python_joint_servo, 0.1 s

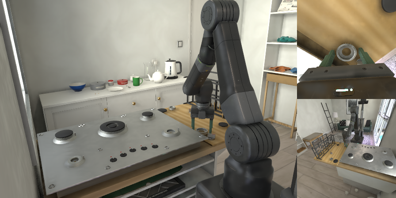R joints 7 35 105 0 40 33, 448 -112 29, -1 0 -100, -63 -77 0, 73. Torso joints 459. Base. Camera -372 528 519, 88 -38 -30, -40 -91 -4
arm.servo_j([0.118, 0.609, 1.832, 0.002, 0.705, 0.568])
arm.gripper.move(0.073)
torso.move(0.459)
base.move(0.000, 0.000, 0.000)

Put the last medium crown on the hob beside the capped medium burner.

arm.servo_j([0.117, 0.608, 1.831, 0.002, 0.707, 0.568])
arm.gripper.move(0.047)
